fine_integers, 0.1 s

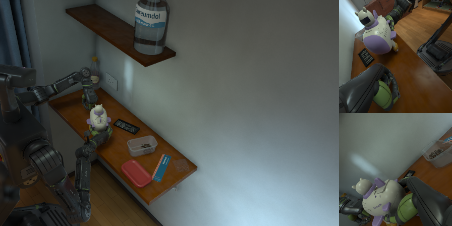R 459 17 80, 45 88 -11, 89 -46 -3, 73, tips 16 3 125, 21 92 126, 4 90 125, -12 85 121, -28 104 102. L 512 243 37, -16 20 -97, 2 98 20, 0, tips 18 -42 105, 19 -51 107, 6 -46 60, -10 -44 54, -22 -43 49. Base. Camera -286 -1063 1271, 61 49 -62, 71 -69 14
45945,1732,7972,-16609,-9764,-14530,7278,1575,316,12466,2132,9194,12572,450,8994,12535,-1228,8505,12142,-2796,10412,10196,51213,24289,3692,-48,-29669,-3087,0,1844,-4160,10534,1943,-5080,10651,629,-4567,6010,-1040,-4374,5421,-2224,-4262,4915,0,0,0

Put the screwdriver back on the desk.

45953,1731,7958,-16596,-9763,-14555,5784,1813,5708,11168,1975,5502,12076,533,7071,12290,-1230,8496,12140,-2808,10479,10131,51226,24281,3672,-37,-29668,-3099,0,1895,-5006,9731,2194,-4078,9947,629,-4662,5819,-1038,-4470,5229,-2216,-4350,4739,3,-16,0
